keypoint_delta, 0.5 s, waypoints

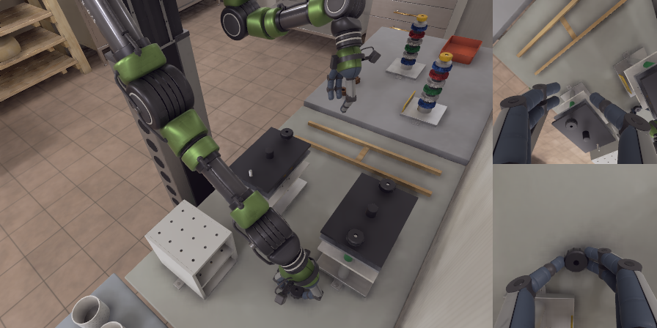R 57 775 288, 0 100 0, -85 0 53, 29, tips 0 -23 145, 12 22 147, -12 24 147. L 209 515 695, -4 100 -2, 17 -1 -99, 44, tips 0 31 145, 12 -30 146, -12 -30 147. Base. Camera 800, -6 73 68, 100 9 0

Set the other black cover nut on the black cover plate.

R500480500487500509514500492t500514496i500488496m500489496 L500500500499499505501499496t500500500i500500500m500500500 B499500500
